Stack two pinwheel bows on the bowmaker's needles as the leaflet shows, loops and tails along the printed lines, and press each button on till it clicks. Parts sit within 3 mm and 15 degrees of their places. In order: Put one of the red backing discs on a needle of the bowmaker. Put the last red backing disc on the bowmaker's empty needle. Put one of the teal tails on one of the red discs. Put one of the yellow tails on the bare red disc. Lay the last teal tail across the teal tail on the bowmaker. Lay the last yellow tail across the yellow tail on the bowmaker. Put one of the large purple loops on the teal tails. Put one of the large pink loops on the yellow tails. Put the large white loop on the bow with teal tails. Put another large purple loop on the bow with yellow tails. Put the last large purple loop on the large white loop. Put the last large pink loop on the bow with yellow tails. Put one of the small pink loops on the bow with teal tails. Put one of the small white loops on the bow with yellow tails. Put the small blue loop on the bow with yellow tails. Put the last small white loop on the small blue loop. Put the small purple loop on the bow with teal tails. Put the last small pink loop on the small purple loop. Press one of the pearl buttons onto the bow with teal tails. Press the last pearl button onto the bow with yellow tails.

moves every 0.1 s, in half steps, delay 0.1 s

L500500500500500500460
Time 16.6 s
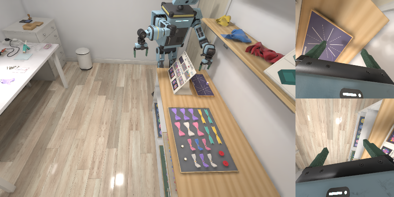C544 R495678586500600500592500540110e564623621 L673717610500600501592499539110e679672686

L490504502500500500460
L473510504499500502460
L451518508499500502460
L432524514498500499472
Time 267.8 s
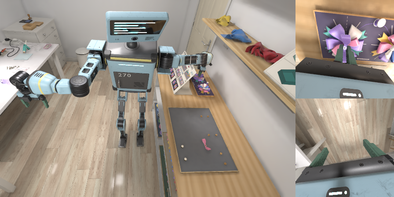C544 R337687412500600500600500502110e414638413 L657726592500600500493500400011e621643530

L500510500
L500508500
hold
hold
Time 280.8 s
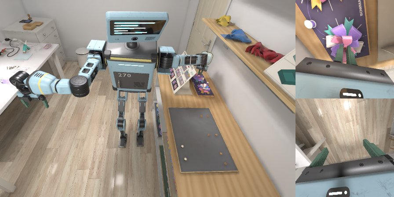C544 R337687412500600500600500502110e414638413 L658725593500600500411500546012e621644530

hold
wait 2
L500502500
L500504500
L500506500
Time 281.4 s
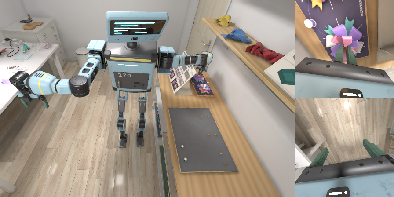C544 R337687412500600500600500502110e414638413 L658725593500600500411500546012e621644530

L500508500
L500512500
L500510500
hold
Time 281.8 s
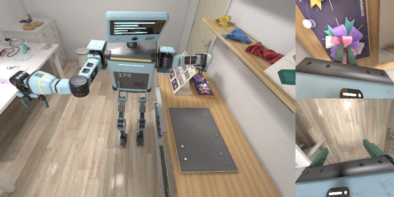C544 R337687412500600500600500502110e414638413 L658727592500600500411500546012e620644530

L500502500
hold
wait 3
L500498500500500500510
L500496500500500500505
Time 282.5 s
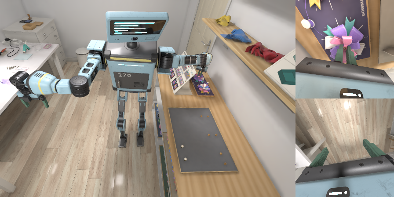C544 R337687412500600500600500502110e414638413 L658727592500600500411500546012e620645531

hold
hold
hold
hold
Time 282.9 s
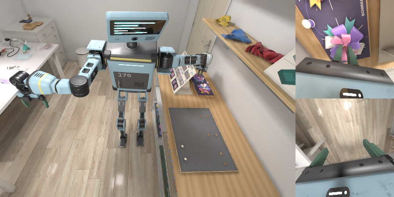C544 R337687412500600500600500502110e414638413 L658727592500600500411500546017e620645531

hold
hold
hold
hold
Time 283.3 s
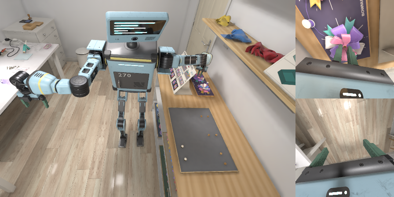C544 R337687412500600500600500502110e414638413 L658727592500600500411500546017e620645531

hold
L500482500
L501466496500500500518
L503458476
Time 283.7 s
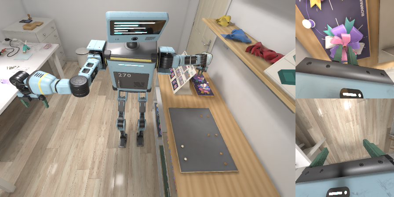C544 R337687412500600500600500502110e414638413 L658724592500600500411500546017e621643529

L508462450
L511474424
L512486406499500502500
L511494397
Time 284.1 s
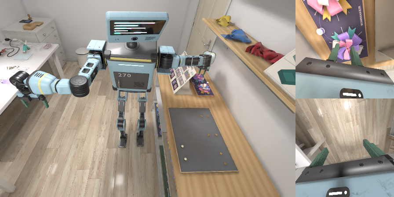C544 R337687412500600500600500502110e414638413 L659718583500600500411500545035e625640517

L509498396
L507500396
L505500395
L503500395
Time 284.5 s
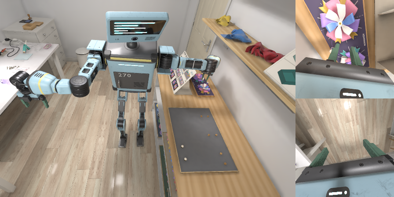C544 R337687412500600500600500502110e414638413 L662717557500600500411500545035e627637490

L501502394
L497502395
L494500396
L492500396
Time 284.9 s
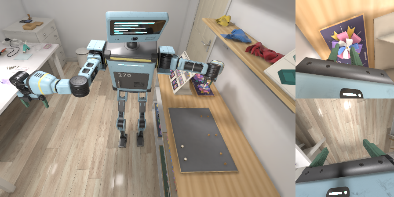C544 R337687412500600500600500502110e414638413 L662717537500600500411500545035e624635475

L488500395
L486500396
L483500398
L479500398
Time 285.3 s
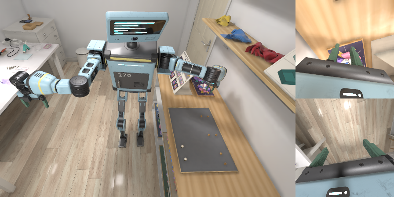C544 R337687412500600500600500502110e414638413 L659717511500600500411500545035e614632453

L477500398
L475500399
L472500401
L468500401e441484446
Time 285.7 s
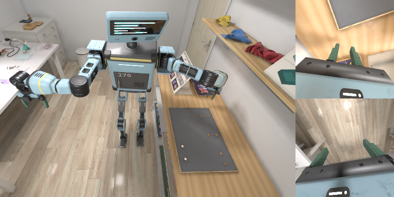C544 R337687412500600500600500502110e414638413 L654717489500600500411500545035e601630438

L466500401e438484449
L461500402e435488452
L458500405e432490456
L456500404e430490459
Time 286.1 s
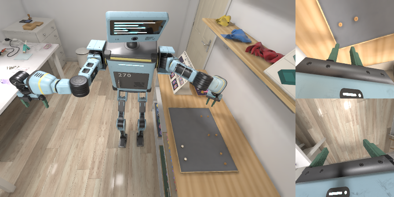C544 R337687412500600500600500502110e414638413 L647717470500600500411500545035e591627430

L454500406e429492463
L451500409e428494467
L449500411e429492473
L446500412e427492477
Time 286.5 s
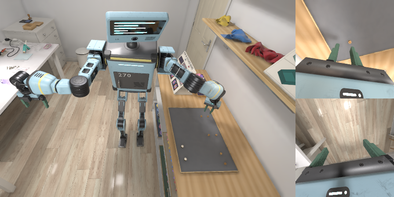C544 R337687412500600500600500502110e414638413 L637717449500600500411500545035e575625422

L444500411e429496480
L442502413e426496483
L439498414e429498488
L437498415e427496492
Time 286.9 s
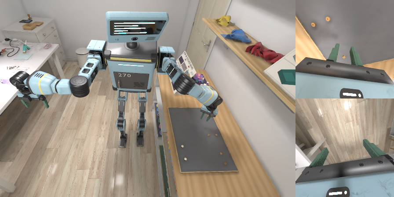C544 R337688412500600500600500502110e414638413 L625717430500600500411500545035e559625417

L433502421e433502493
L433500421e432500497
L431500422e437502501
L428500423e439504503
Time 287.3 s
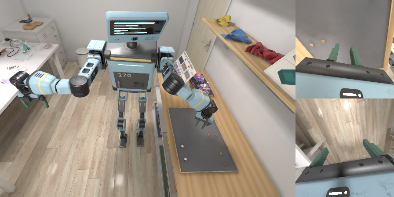C544 R337688412500600500600500502110e414638413 L611717411500600500411500545035e543625416

L428500425e443506504
L425502429e446508506
L424506431e450510507
L430520439e461518506
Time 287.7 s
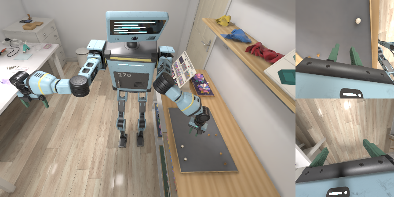C544 R337688412500600500600500502110e414638413 L593717393500600500411500545035e528626417

L441534450e479516502
L462546466500500500500e501512498
L482550482e509520496
L495538495e509520496
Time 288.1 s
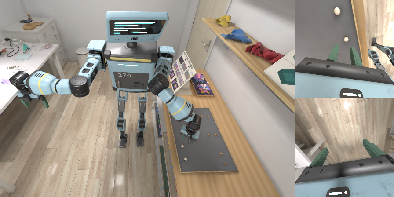C544 R337688412500600500600500502110e414638413 L582724384500600500411500545035e525629417

L498524499
L500510500
L500502500
hold
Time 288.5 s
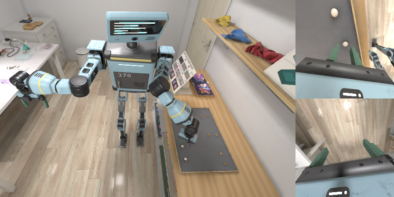C544 R337687412500600500600500502110e414638413 L582730383500600500411500545035e527632417

hold
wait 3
L498510499
L498520499
L498526499
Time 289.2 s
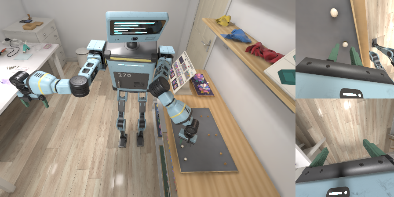C544 R337687412500600500600500502110e414638413 L581732383500600500411500545035e527634417

L499524498
L500520500
L500514500
L500508500
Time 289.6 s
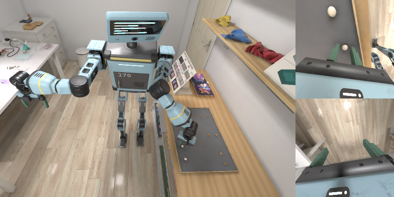C544 R337687412500600500600500502110e414638413 L581736383500600500411500545035e527637417

L500504500
hold
L500500500500500500466
hold
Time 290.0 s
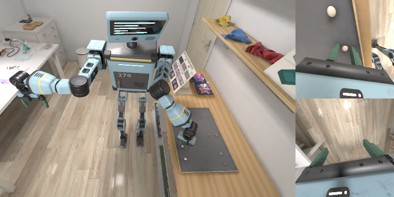C544 R337687412500600500600500502110e414638413 L581737383500600500411500545035e528637417

hold
hold
hold
hold
L500482500
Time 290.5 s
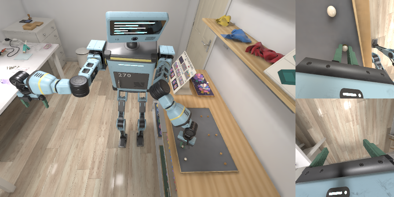C544 R337687412500600500600500502110e414638413 L581737383500600500411500545017e528637417

L500462500
L505438504e491456504
L513426512e497446503
L532432526
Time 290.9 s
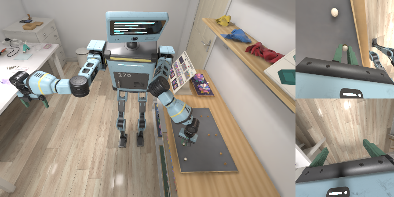C544 R337687412500600500600500502110e414638413 L583724384500600500411500545017e526629417

L552450544
L568470559
L576486569e551480496
L577496574e559482496
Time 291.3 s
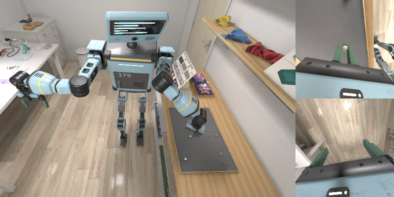C544 R337687412500600500600500502110e414638413 L596717396500600500411500545017e533623417

L576498576500502500500
L573502579
L573500579
L571500580e567494505
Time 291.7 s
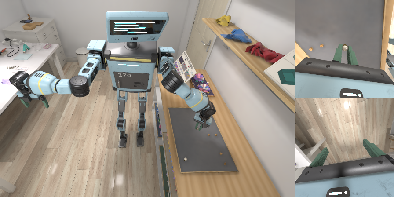C544 R337688412500600500600500502110e414638413 L610717411499600500411500546017e544621416

L568500584e571496508
L566500583e572498510
L563502586e573500514
L561500586e572500518
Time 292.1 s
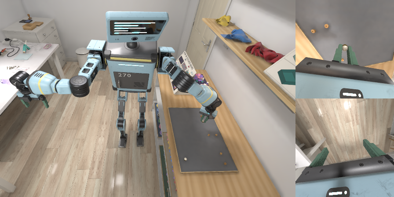C544 R337688412500600500600500502110e414638413 L627717432499600500411500546017e563620419

L560498588e574500523
L555502593
L553498592
L550500593
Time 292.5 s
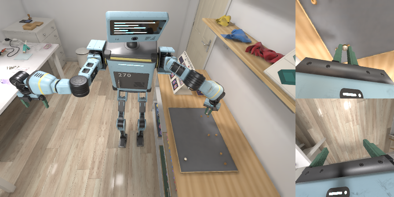C544 R337687412500600500600500502110e414638413 L639717452500600500411500546017e579621425

L547500597e572506539
L545500598500502500500e569504542
L543500597e568508546
L539500598e565510550
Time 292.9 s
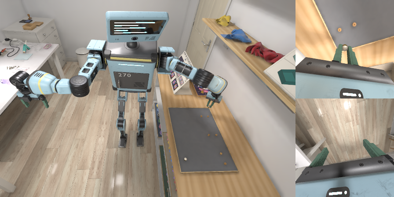C544 R337688412500600500600500502110e414638413 L648717471500600500412500547017e591622431

L536498602e563510555
L533500603e557512556
L529502602e557516562
L527500603e551514562
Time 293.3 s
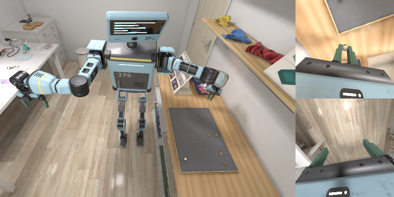C544 R337687412500600500600500502110e414638413 L656717496499600500412500547017e609626447

L522498604e549514568
L520500605e546516571
L517502607e541514574
L514500606501502498500e537516575
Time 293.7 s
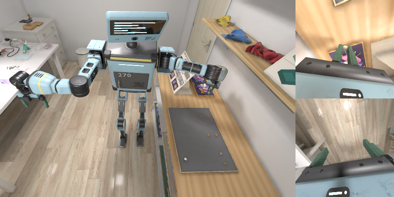C544 R337688412500600500600500502110e414638413 L660717519499600500412499547017e619629463

L512498605
L509500607
L505500605
L501500606
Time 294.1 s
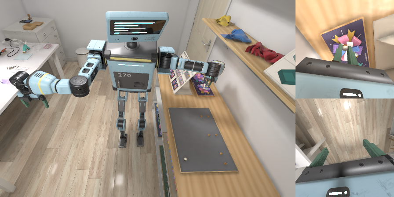C544 R337687412500600500600500502110e414638413 L662717542500600500412500548017e625634481

L500500608
L498500608
L495498607
L491498606
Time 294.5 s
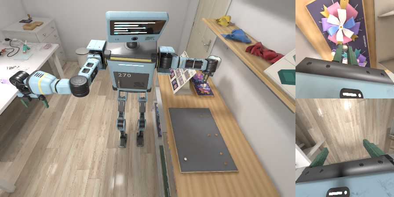C544 R337687412500600500600500502110e414638413 L661717566499600500412500548017e627637501

L489500605
L489504599
L489508588
L492516564
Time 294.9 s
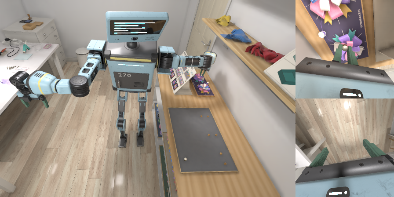C544 R337687412500600500600500502110e414638413 L659718588499600500412499548017e624641522

L493522538501500498500
L498522516
L501518504
L500512500
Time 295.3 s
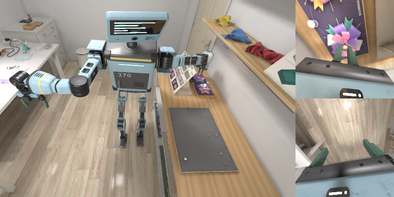C544 R337687412500600500600500502110e414638413 L658722593500600500412500548017e621644529

hold
hold
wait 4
L501502498
L501506498
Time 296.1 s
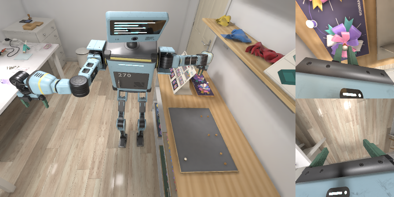C544 R337687412500600500600500502110e414638413 L658723593500600500412500548017e621644529

L501510498
L500512500
L500512500
L500510500
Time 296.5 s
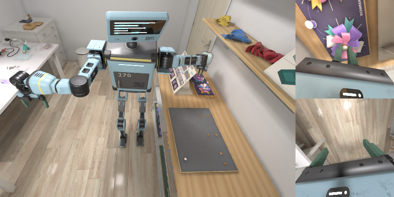C544 R337687412500600500600500502110e414638413 L658725592500600500412500548017e621645529

L500508500
L500508500
L500508500
L500506500
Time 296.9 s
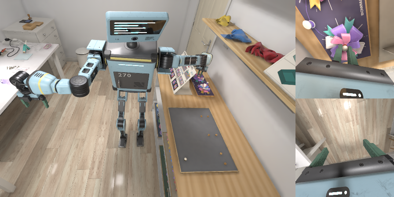C544 R337687412500600500600500502110e414638413 L658727592500600500412500548017e621646530

L500508500
L500510500
L502500501
hold
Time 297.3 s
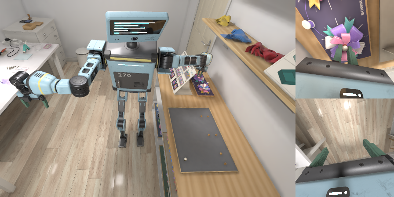C544 R337688412500600500600500502110e414638413 L658727593500600500412499548017e620646530

hold
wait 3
L501500498500500500510
L501500498500500500505
hold
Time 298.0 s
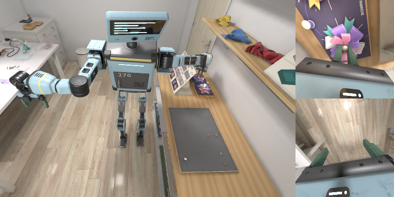C544 R337687412500600500600500502110e414638413 L658727593499600500412499548018e620646530

hold
hold
hold
L500484500
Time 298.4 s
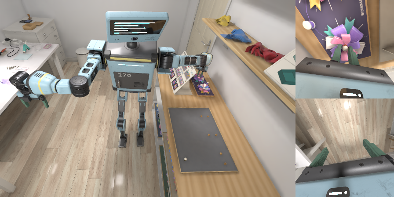C544 R337687412500600500600500502110e414638413 L658727592500600500412500548022e621646530

L499468496500500500512
L503460474
L507462448
L508472419
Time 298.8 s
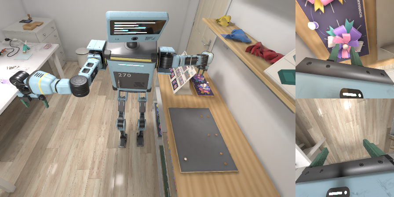C544 R337687412500600500600500502110e414638413 L659720589500600500412500548034e624641521

L509486401
L510494391
L508498386499500502500
L506500385
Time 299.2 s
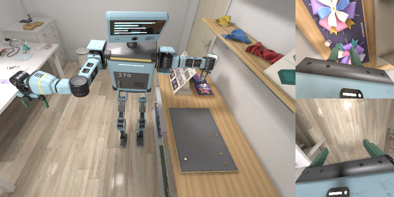C544 R337687412500600500600500502110e414638413 L661717570500600500412500548034e627638504

L501502386
L499502385
L499500385
L497500387
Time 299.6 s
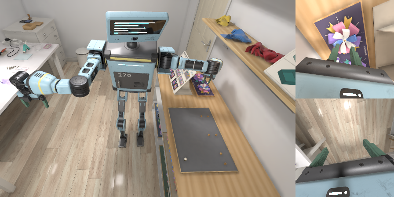C544 R337687412500600500600500502110e414638413 L661717545500600500412500548034e626633482

L492500388
L491500387
L487500386
L484500387
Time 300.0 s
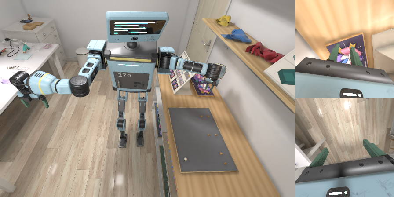C544 R337687412500600500600500502110e414638413 L660717517500600500412500548034e617628459

L482500389
L480500388
L477500390e445484437
L475500391e444484442
